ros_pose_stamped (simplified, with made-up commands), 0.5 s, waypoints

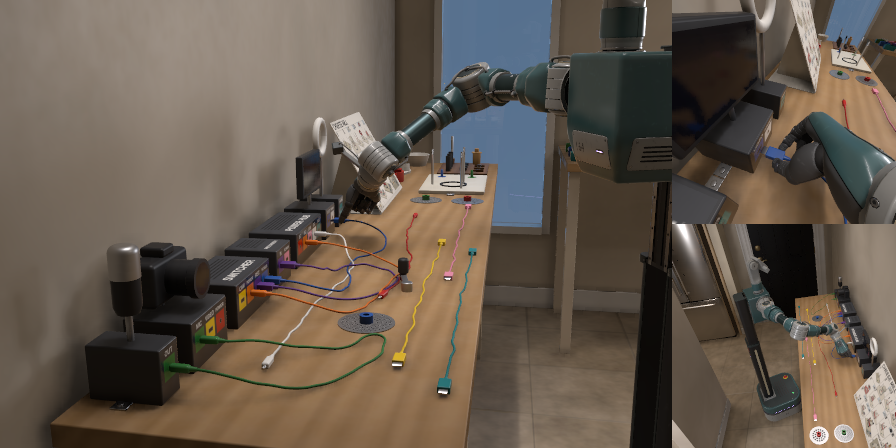R 481 -537 55, 45 -20 -87, -36 -93 2, 4, tips 16 33 124, 16 61 125, 7 45 63, -10 43 56, -22 42 51. Base. Camera 708 1234 454, -11 -97 -23, -99 12 -2
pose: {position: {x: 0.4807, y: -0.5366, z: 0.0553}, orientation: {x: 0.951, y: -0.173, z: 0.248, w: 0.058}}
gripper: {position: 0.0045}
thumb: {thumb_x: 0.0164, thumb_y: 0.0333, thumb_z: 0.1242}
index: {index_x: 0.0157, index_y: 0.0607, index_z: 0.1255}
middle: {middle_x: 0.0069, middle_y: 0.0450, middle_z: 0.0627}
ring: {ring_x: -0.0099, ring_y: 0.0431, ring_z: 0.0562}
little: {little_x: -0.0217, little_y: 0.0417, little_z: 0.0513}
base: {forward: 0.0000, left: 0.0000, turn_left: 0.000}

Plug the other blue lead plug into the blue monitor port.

pose: {position: {x: 0.4856, y: -0.5388, z: 0.0549}, orientation: {x: 0.950, y: -0.177, z: 0.249, w: 0.059}}
gripper: {position: 0.0000}
thumb: {thumb_x: 0.0182, thumb_y: 0.0501, thumb_z: 0.1183}
index: {index_x: 0.0184, index_y: 0.0437, index_z: 0.1194}
ring: {ring_x: -0.0100, ring_y: 0.0433, ring_z: 0.0561}
little: {little_x: -0.0210, little_y: 0.0409, little_z: 0.0522}
base: {forward: 0.0002, left: 0.0000, turn_left: 0.001}
